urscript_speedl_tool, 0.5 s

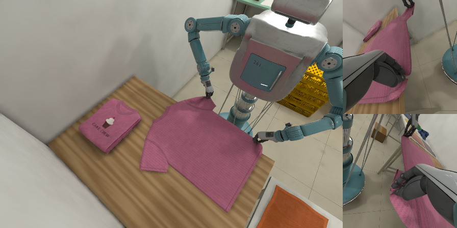R 269 1025 852, 0 100 1, 35 1 -94, 0, tips 13 44 123, 27 51 124, 4 55 125. L 550 1027 482, 1 100 0, 96 -1 -29, 0, tips 15 -44 122, 21 -57 125, 4 -56 124. Base. Camera 1864, 0 83 56, 100 0 0

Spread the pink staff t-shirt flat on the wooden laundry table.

speedl(in_tool([-0.042, 0.026, -0.092, 0.00, 0.00, 0.00]), a=5) # right
rq_move(255) # right
set_thumb([0.000, 0.000, 0.000]) # right
set_index([0.000, 0.000, 0.000]) # right
set_middle([0.000, 0.000, 0.000]) # right
speedl(in_tool([-0.010, -0.003, -0.025, 0.00, 0.00, 0.00]), a=5) # left
rq_move(255) # left
set_thumb([0.000, 0.000, 0.000]) # left
set_index([0.000, 0.000, 0.000]) # left
set_middle([0.000, 0.000, 0.000]) # left
set_base([0.000, 0.000, 0.000])
